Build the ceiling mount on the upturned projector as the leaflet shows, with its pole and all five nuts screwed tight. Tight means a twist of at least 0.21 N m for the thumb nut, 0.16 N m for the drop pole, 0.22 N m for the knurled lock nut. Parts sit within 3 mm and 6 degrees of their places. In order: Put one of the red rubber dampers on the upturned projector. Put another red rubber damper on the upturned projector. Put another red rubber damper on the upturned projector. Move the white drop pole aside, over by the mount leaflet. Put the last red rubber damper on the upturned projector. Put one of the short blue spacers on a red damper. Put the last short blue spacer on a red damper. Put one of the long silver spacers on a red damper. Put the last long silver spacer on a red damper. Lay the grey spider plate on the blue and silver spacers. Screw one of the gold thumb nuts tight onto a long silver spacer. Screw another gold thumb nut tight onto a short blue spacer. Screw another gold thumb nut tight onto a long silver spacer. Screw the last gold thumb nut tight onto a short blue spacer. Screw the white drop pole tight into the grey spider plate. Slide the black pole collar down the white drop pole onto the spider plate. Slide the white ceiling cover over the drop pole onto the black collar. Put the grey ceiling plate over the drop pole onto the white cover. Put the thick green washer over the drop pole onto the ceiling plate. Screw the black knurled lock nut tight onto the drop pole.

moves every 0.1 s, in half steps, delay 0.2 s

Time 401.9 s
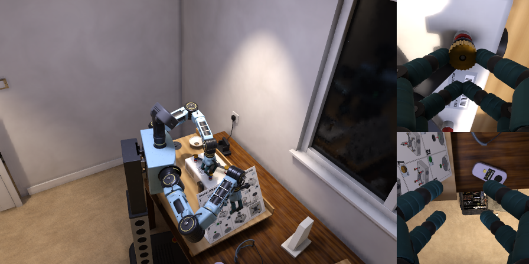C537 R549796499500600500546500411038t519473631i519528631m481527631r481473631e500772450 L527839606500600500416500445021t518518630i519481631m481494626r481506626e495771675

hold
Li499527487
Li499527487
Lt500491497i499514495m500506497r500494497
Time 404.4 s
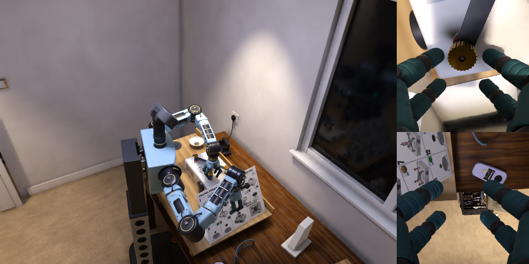C537 R549796499500600500546500411038t519473631i519528631m481527631r481473631e500772450 L531839598500600500592500540037t519527631i519474631m481474631r481526631e501771668

L510498521498356499500
L506498523497356501500e491496511
Re502500501 L501498520499380502500
L498500513500422500500
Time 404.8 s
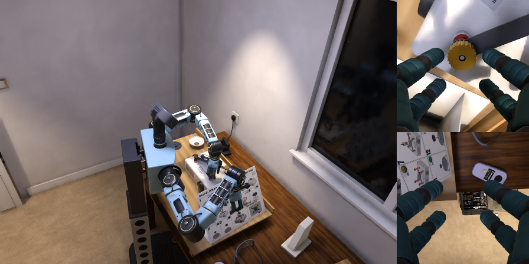C537 R549796499500600500546500411038t519473631i519528631m481527631r481473631e500772450 L534839600501600500534500594037t519527631i519474631m481474631r481526631e501772669

hold
hold
hold
hold
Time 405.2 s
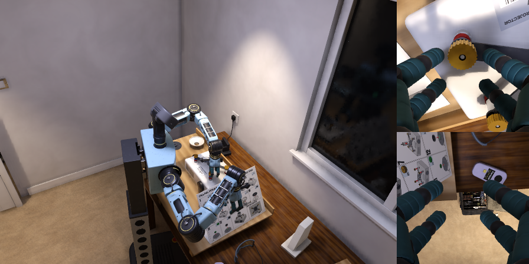C537 R549796499500600500546500411038t519473631i519528631m481527631r481473631e500772450 L534839602500600500491500600037t519527631i519474631m481474631r481526631e500771670

L497498501499502502500t500495500i500506500m500506500r500495500
Lt500489500i500512500m500512500r500489500
L497498501499504502500t500489500i500512500m500512500r500489500
L497500501500510500500t500499500i500503499m500503499r500497499
L496500495500546500500t500492496i500516493m500512494r500488495
